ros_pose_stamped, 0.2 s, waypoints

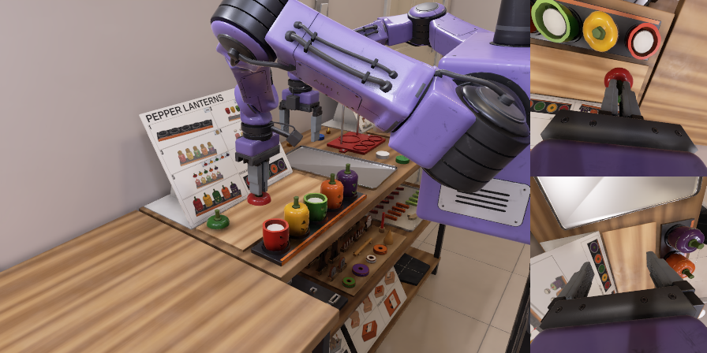R 540 -259 954, 0 0 -100, -99 14 0, 94. L 489 45 925, 1 0 -100, 14 99 0, 10. Base. Camera 31 760 1341, 48 -77 -42, -86 -52 -2
right_pose: {position: {x: 0.5399, y: -0.2589, z: 0.9536}, orientation: {x: -0.657, y: 0.754, z: 0.002, w: 0.001}}
right_gripper: {position: 0.0940}
left_pose: {position: {x: 0.4887, y: 0.0453, z: 0.9252}, orientation: {x: 0.069, y: 0.998, z: -0.001, w: 0.005}}
left_gripper: {position: 0.0104}
base: {forward: 0.0000, left: 0.0000, turn_left: 0.000}

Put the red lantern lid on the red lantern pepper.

right_pose: {position: {x: 0.5399, y: -0.2588, z: 0.9537}, orientation: {x: -0.656, y: 0.754, z: 0.002, w: 0.002}}
left_pose: {position: {x: 0.4374, y: 0.0784, z: 0.9249}, orientation: {x: 0.069, y: 0.998, z: 0.000, w: 0.000}}
left_gripper: {position: 0.0085}
